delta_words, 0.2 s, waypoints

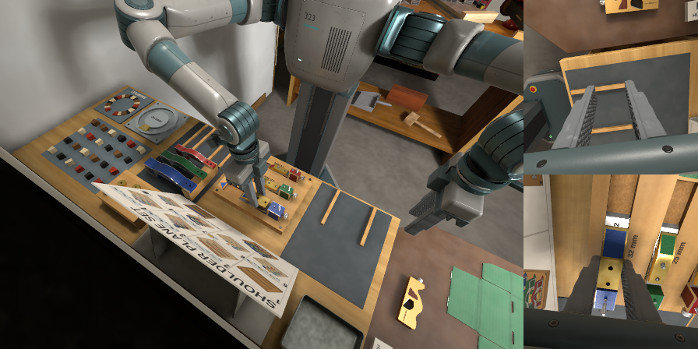R 8 587 338, 18 98 -11, 53 0 85, 30. L 363 480 223, 0 100 0, -53 0 -85, 40. Base. Camera 649, 3 81 58, 100 -3 0

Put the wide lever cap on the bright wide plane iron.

R down 8 tipaway 0 close 30 L right 0 tipaway 0 B500500500
